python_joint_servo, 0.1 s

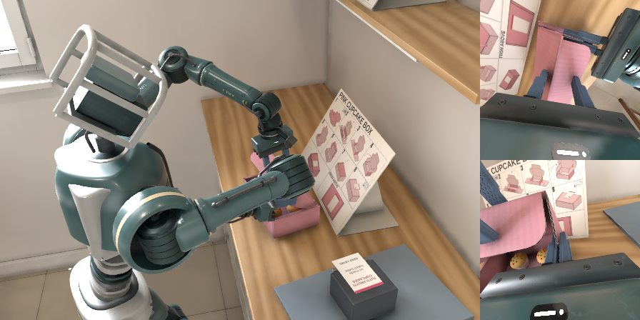R joints 98 7 -132 119 -162 107 139, 483 -71 115, 96 -17 -21, -18 -98 -1, 2. L joints 118 9 -115 86 -66 70 -30, 487 -2 186, 13 -2 -99, -98 14 -13, 47. Torso joints 430. Base. Camera -154 -966 984, 40 74 -55, 86 -51 -7
right.servo_j([1.708, 0.118, -2.307, 2.069, -2.829, 1.864, 2.430])
right.gripper.move(0.002)
left.servo_j([2.064, 0.164, -2.010, 1.500, -1.158, 1.224, -0.530])
left.gripper.move(0.047)
torso.move(0.430)
base.move(0.000, 0.000, 0.000)

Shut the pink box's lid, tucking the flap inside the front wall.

right.servo_j([1.707, 0.121, -2.306, 2.075, -2.834, 1.860, 2.437])
right.gripper.move(0.000)
left.servo_j([2.033, 0.151, -2.026, 1.476, -1.184, 1.197, -0.533])
